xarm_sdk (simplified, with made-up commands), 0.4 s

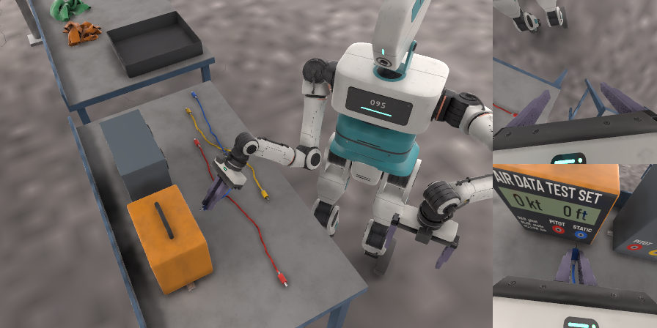R 573 -409 937, 59 -31 -75, -47 -88 -1, 15. L 516 242 1042, 0 0 -100, 0 100 0, 128. Base. Camera 1212 156 2093, -56 -35 -75, -48 88 -5
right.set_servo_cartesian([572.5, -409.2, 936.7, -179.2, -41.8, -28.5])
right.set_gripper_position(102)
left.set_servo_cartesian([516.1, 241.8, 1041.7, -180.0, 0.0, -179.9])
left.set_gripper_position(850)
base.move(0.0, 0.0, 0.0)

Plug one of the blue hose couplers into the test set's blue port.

right.set_servo_cartesian([585.0, -419.1, 924.5, -180.2, -42.1, -33.8])
right.set_gripper_position(1)
left.set_servo_cartesian([515.9, 241.9, 1041.3, -179.9, 0.0, -179.9])
